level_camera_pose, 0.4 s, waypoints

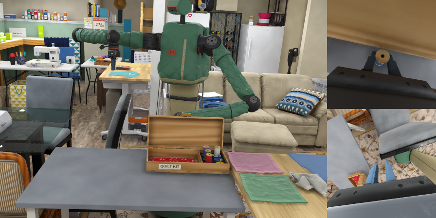R -318 363 2181, 0 100 0, 8 0 100, 20. L 136 798 1894, 2 70 -72, -100 0 -3, 32. Base. Camera 836, 1 28 96, 100 -5 0
R420591795500600500508500600020 L534699724502570428400500497032 B500500500

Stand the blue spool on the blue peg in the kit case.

R421591795500600500508500600020 L534699726502570428400500497029
